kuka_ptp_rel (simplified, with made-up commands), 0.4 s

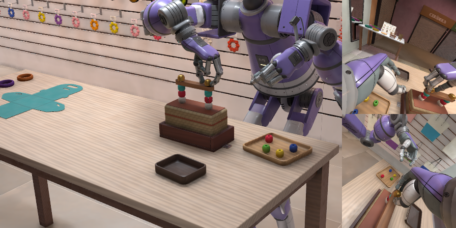R joints 127 9 -75 67 109 -75 -35, 543 108 203, -1 0 -100, -6 100 0, 25, tips 15 28 124, 23 67 125, 7 68 125, -10 41 57. L joints 53 43 19 125 67 -84 65, 513 259 226, 30 -76 -57, -93 -37 0, 22, tips 15 -21 125, 15 -73 125, 6 -44 74, -10 -40 66. Torso joints 327. Base. Camera 1856 1077 736, -71 -60 -36, -63 77 -5

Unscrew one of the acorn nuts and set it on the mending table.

R: PTP_REL {A1 5.72, A2 5.71, A3 -9.09, A4 17.00, A5 -15.93, A6 12.03, A7 44.40}
R: GRIP(27.8)
R: SET_thumb({thumb_x -0.1, thumb_y -1.2, thumb_z 0.0})
R: SET_index({index_x 0.0, index_y 0.9, index_z 0.0})
R: SET_middle({middle_x 0.0, middle_y 1.1, middle_z 0.0})
R: SET_ring({ring_x 0.1, ring_y -0.5, ring_z 6.6})
L: PTP_REL {A1 -0.67, A2 -0.32, A3 0.11, A4 -0.09, A5 -0.22, A6 0.29, A7 -0.45}
L: GRIP(22.3)
SET_torso({t1 3.3})
